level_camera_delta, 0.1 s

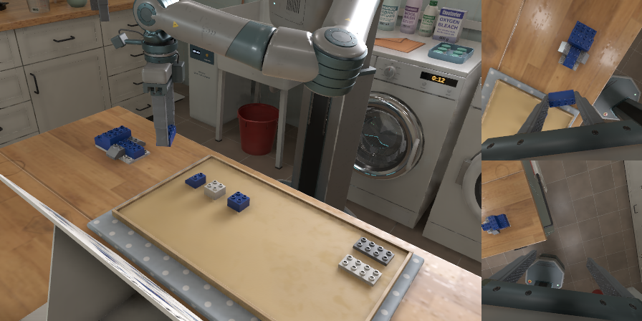R -386 276 1204, 0 100 0, -45 0 89, 128. L -146 436 800, 1 100 0, 5 0 100, 63. Base. Camera 1390, 2 53 85, 100 -4 0

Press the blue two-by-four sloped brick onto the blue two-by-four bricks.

R500500500 L444499535500524501487 B500500500
